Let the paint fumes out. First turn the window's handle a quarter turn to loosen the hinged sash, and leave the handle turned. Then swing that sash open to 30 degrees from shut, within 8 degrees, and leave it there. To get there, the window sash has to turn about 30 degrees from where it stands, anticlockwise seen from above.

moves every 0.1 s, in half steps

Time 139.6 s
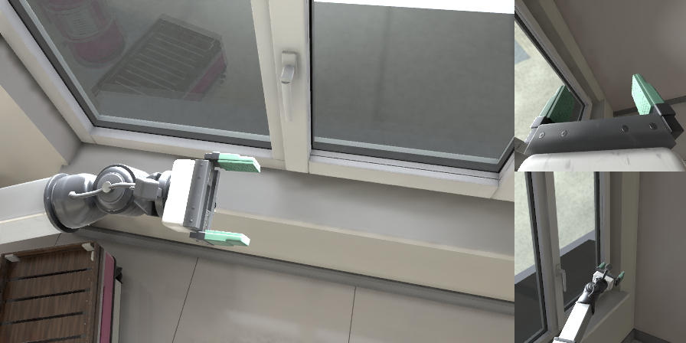C558 R483637327598488483486522403094e410646334

R517512564490462490500
R516512562490462492500
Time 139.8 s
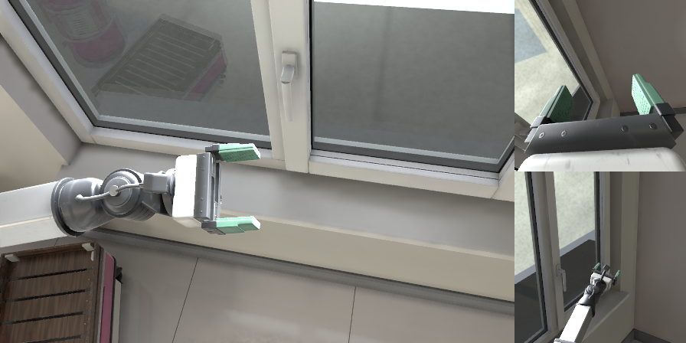C558 R485638334599485497500518402094e411649334

R514512562490462492500
R512514561491460494500
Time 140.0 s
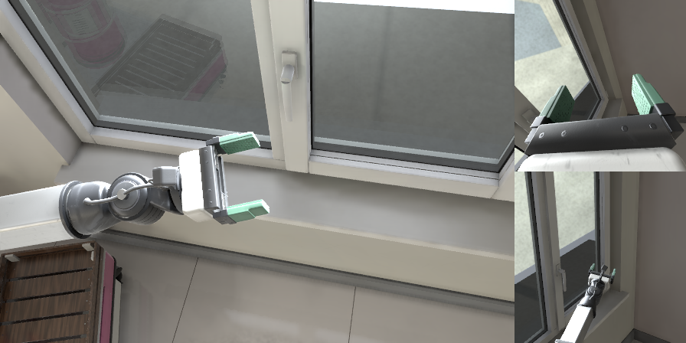C558 R486639340598482511514514402094e413652334

R512514559491460496500
R511514557489462498500
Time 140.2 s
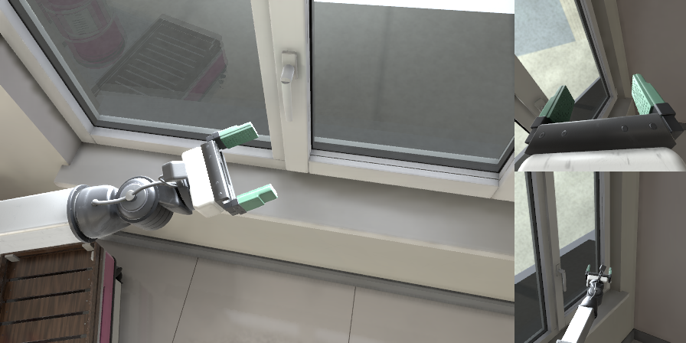C558 R487641346595481526528511405094e415654333

R511514557489462498500
R511514555489460498500
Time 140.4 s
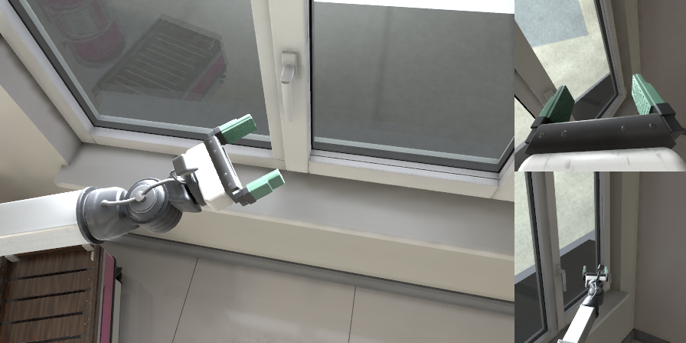C558 R488643352590482539541507409094e418655333

R510512551490460500500
R508512549490462502500
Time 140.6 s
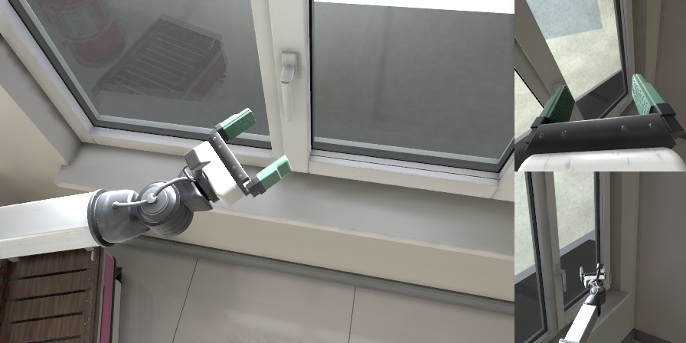C558 R489644358584484552554504416094e422656332

R508512549490462502500
R505512548490462502500
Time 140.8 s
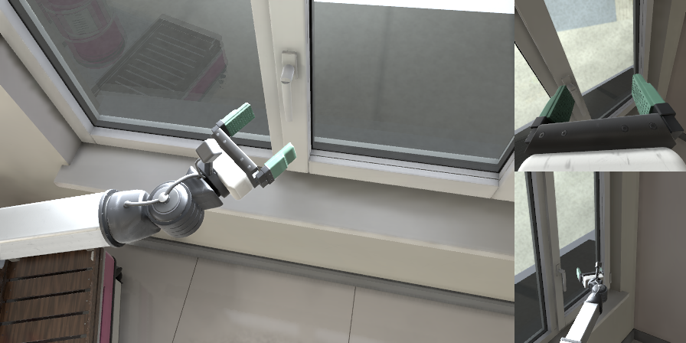C558 R490646363576486564565501424094e427656332

R505512546491460504500
R505512544489462506500
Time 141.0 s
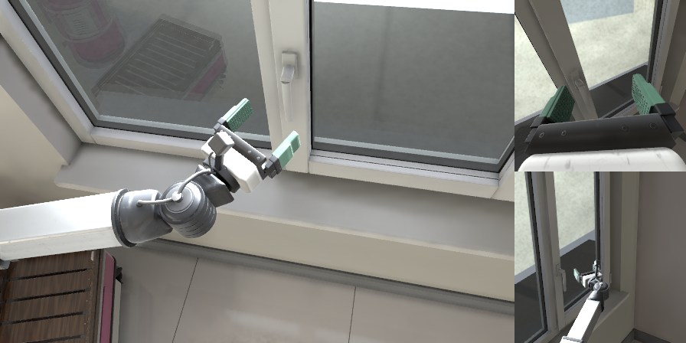C558 R490647368566490575575500434094e431656331

R506512542489462506500
R504512540487462507500
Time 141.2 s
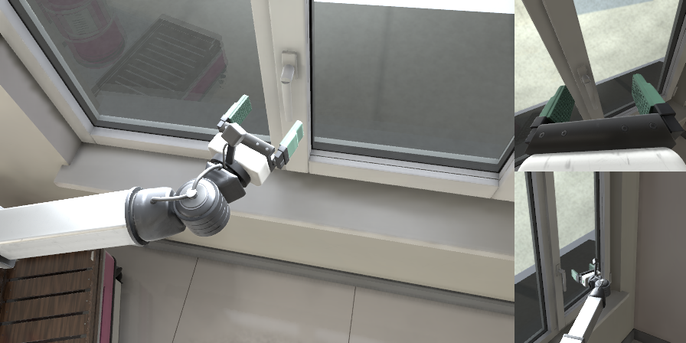C558 R491649372555494583583499444094e437655331

R503512538487462509500
R503510534489466508500
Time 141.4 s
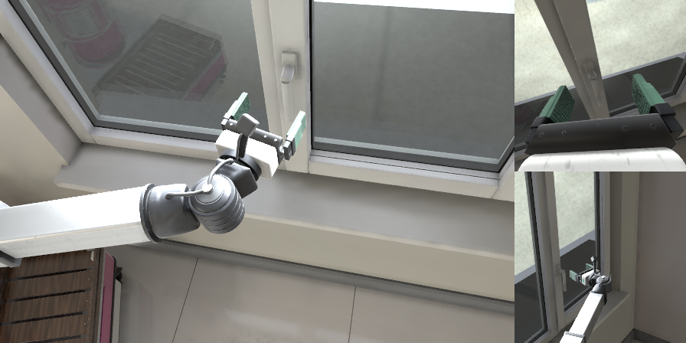C558 R491650376544500590590500456094e443654332

R501508528491472508500
R500506518493480505500
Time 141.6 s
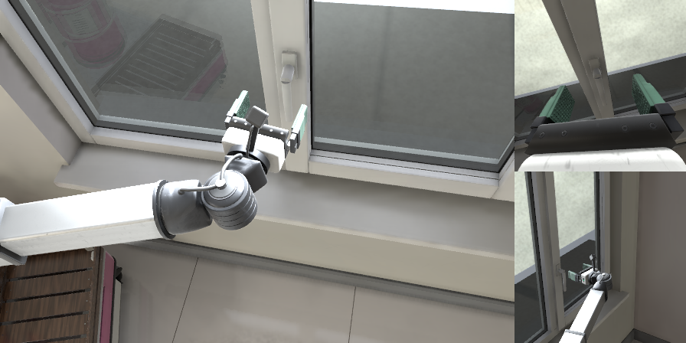C558 R491651379535504593594501465094e448653333

R500502512494488503500
R501500506496494501500
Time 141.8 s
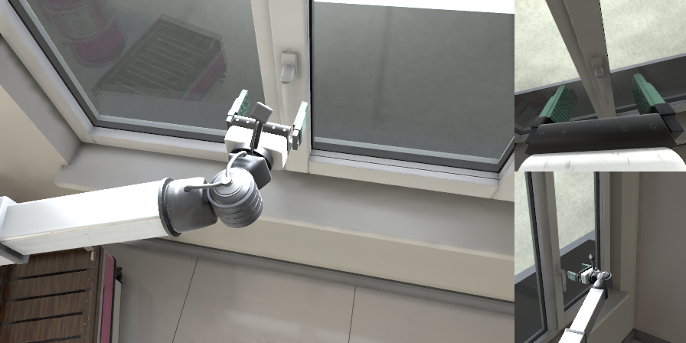C558 R491651380532505594595501467094e450652333

hold
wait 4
R500496500
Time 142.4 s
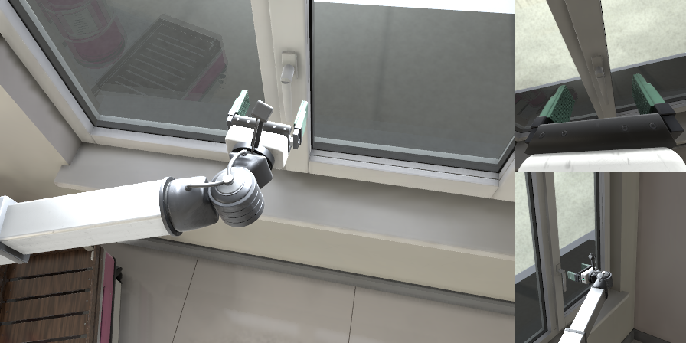C558 R491651380531506595595501468094e451652333

hold
hold
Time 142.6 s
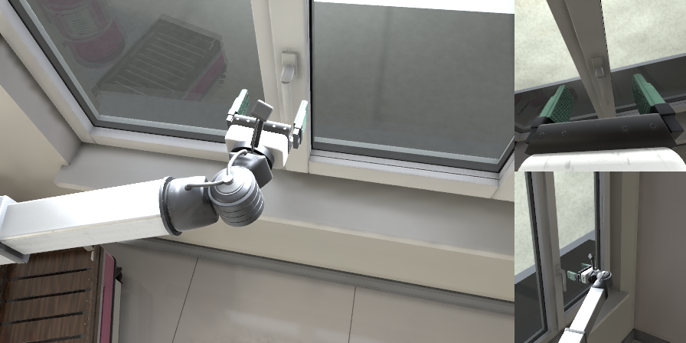C558 R491651380531506595595501468094e450652333

R502500502500498500490
R503508507498498500500
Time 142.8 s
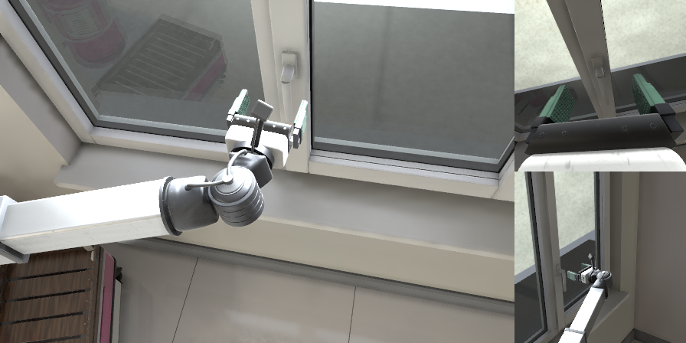C558 R491651380531506595595501469088e451652333

R505522517496498501487
R509546535491494504500
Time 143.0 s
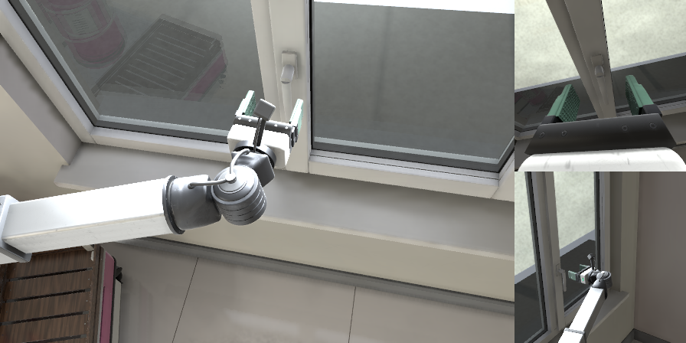C558 R492653382530508595595500469075e452653335

R514568550485490505490
R517578556480490504500
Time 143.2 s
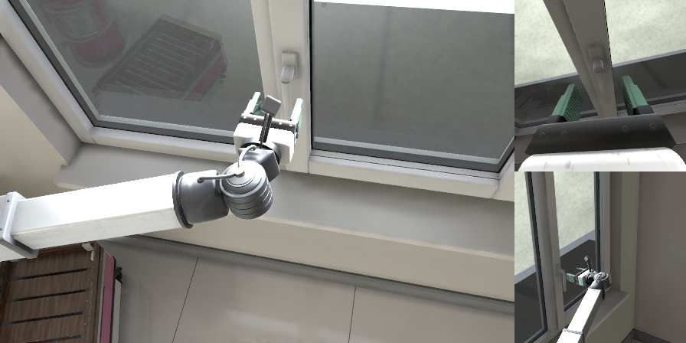C558 R493660387527513595596501473065e455657339

R517578554480490504491
R513574555480488504500
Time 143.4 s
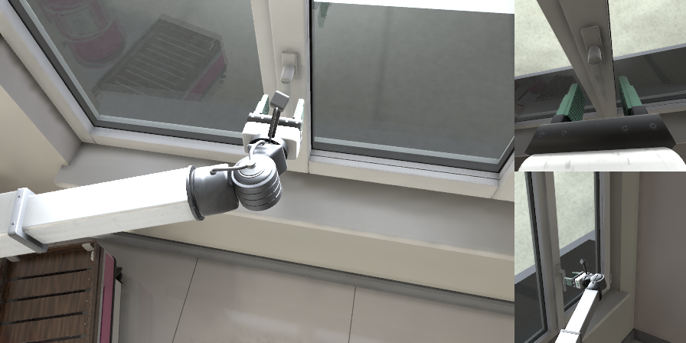C558 R495669393523520595597500476056e458661344

R512570553478488504490
R511554547480490504500
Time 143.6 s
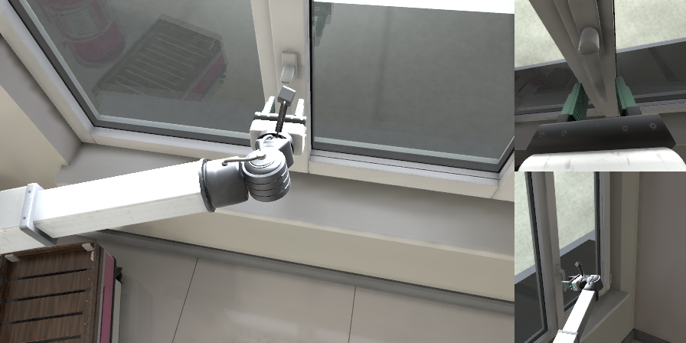C558 R496676398519527594598500480046e462665350

R508536539484492503490
R504520530
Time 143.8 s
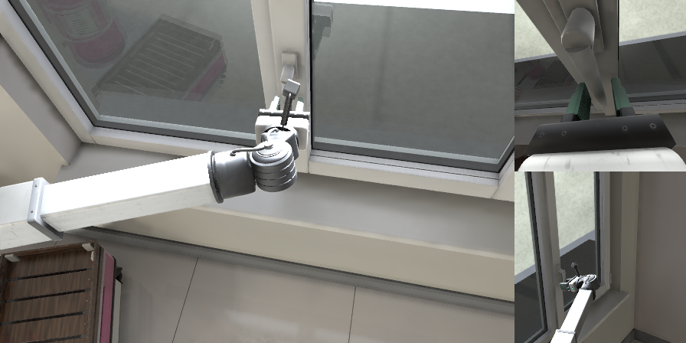C558 R497681403516533593599500484036e464666355

R503510518
R502504508
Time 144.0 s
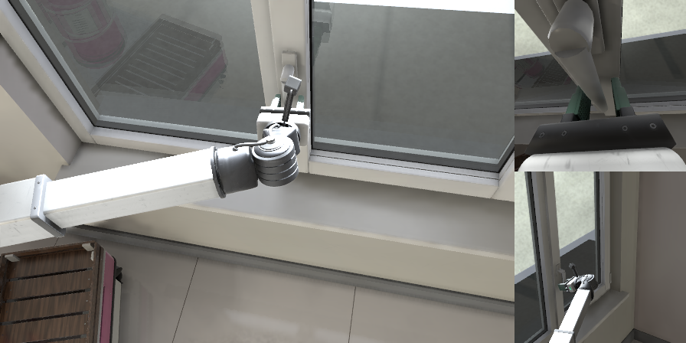C558 R497682405515534593599500484036e465667357

R500500502
R500498500500500500464
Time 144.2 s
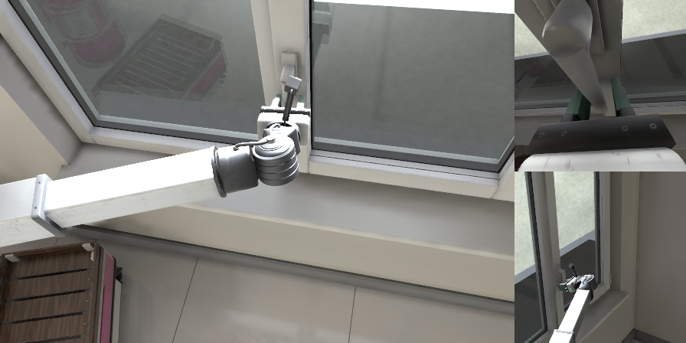C558 R497683405515534593599500484036e465668357

hold
hold
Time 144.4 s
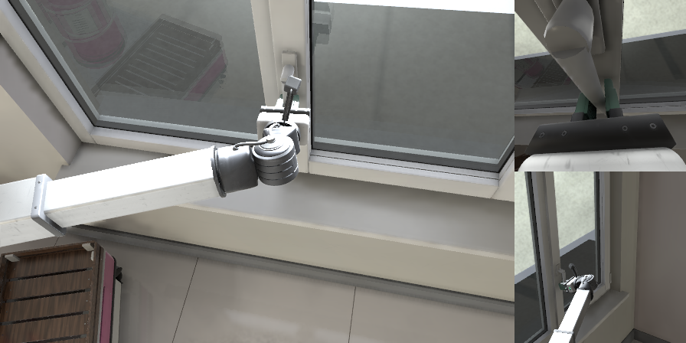C558 R497682405515534593599500484017e465668357

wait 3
R506498499499500494500
R514496497495500485500
R525496493492500471500
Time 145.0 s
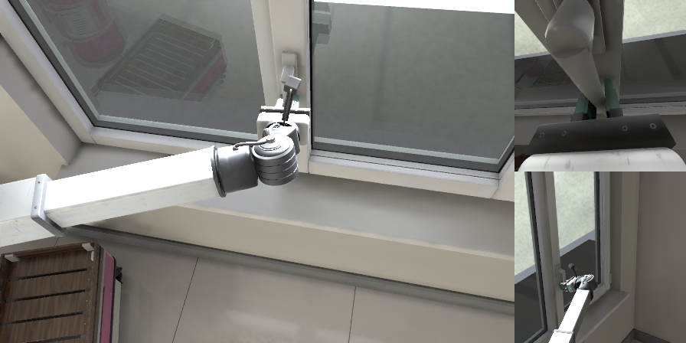C558 R497682405516534593599498484017e465668357

R539494490489500455500
R545490489488500447500
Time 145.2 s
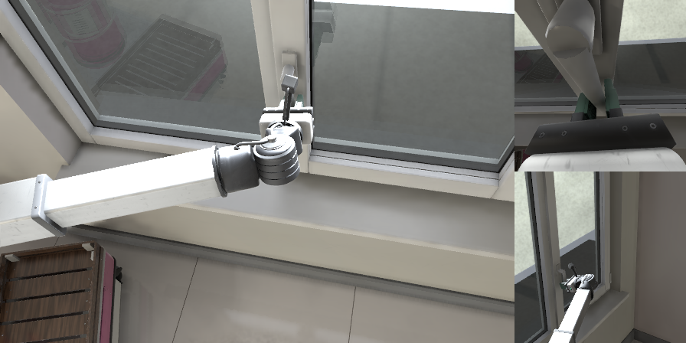C558 R500682405520535592598485484017e465667357

R547486489487500445500
R547482489487500445500
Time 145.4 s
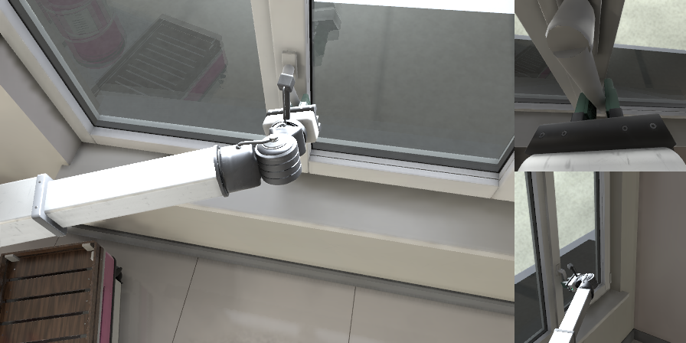C558 R503682404524535591595473485017e466667357

R545480489488500447500
R543476490488500449500
